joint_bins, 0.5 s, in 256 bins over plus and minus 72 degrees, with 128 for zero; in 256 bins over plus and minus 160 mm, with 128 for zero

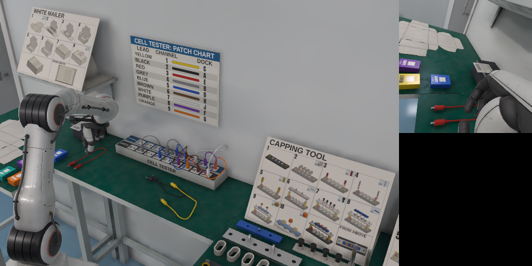R joints -5 20 98 32 51 -73, 652 197 75, -13 17 -98, 76 64 1, 6, tips 24 47 155, 25 87 157, 9 62 105, -14 57 94, -30 55 84. Torso joints 380. Base. Camera -620 -691 983, 83 26 -49, 29 -96 -1

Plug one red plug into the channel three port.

127 129 128 128 128 128 12 128 127 128 128 129 128 128 128 128 128 128 128 128 128 128 128 128 128 128
